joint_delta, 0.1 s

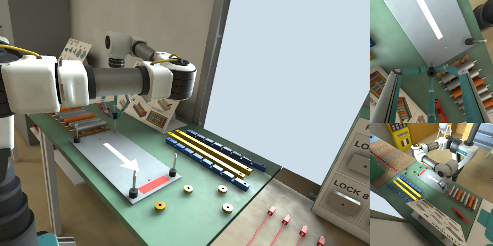R joints 98 13 -83 101 -86 97 141, 409 93 95, 0 0 -100, -61 79 0, 17, tips 0 -14 198, 12 7 199, -14 9 199. Torso joints 279. Base. Camera 78 -716 453, 62 68 -38, 77 -62 16

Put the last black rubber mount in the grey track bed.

R500500500500500500500485t500509497i486494495m516493494 B500500500
